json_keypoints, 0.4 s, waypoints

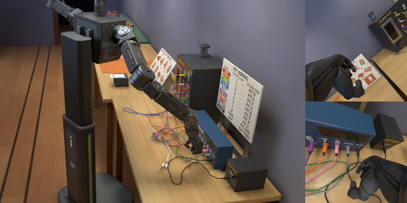R 124 -664 87, -7 44 -90, 37 -82 -43, 13, tips 14 21 91, 14 58 92, 5 36 62, -8 34 55, -18 33 50. L 400 297 354, 29 -17 -94, -82 47 -34, 13, tips 14 -22 90, 14 -58 92, 5 -37 62, -8 -34 55, -18 -33 50. Base. Camera -1005 -1518 994, 64 65 -42, 73 -68 5
{"right": {"points": [132.3, -716.5, 195.0, 117.7, -650.4, 94.5, 130.0, -677.7, 80.2], "thumb": [14.5, 21.3, 90.8], "index": [14.5, 57.8, 91.9], "middle": [5.4, 36.4, 62.5], "ring": [-8.2, 34.2, 55.0], "little": [-18.2, 32.8, 50.4]}, "left": {"points": [365.0, 317.8, 466.6, 386.5, 305.3, 348.0, 413.4, 289.7, 359.1], "thumb": [14.3, -21.5, 90.5], "index": [14.3, -57.6, 91.6], "middle": [5.4, -36.7, 62.2], "ring": [-8.0, -34.0, 55.1], "little": [-17.8, -32.9, 50.3]}, "base": [0.0, 0.0, 0.000]}

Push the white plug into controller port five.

{"right": {"points": [127.3, -696.8, 192.6, 72.9, -637.2, 102.2, 95.5, -653.8, 83.9], "thumb": [14.6, 21.1, 90.8], "index": [14.5, 57.9, 91.9], "middle": [5.4, 36.4, 62.6], "ring": [-8.2, 34.2, 55.1], "little": [-18.0, 32.8, 50.4]}, "left": {"points": [365.1, 317.9, 466.5, 386.5, 305.3, 347.9, 413.7, 289.5, 359.2], "thumb": [14.4, -21.4, 90.5], "index": [14.3, -57.9, 91.6], "middle": [5.4, -36.4, 62.0], "ring": [-8.0, -33.9, 54.8], "little": [-17.7, -33.0, 50.3]}, "base": [0.1, 0.0, 0.001]}
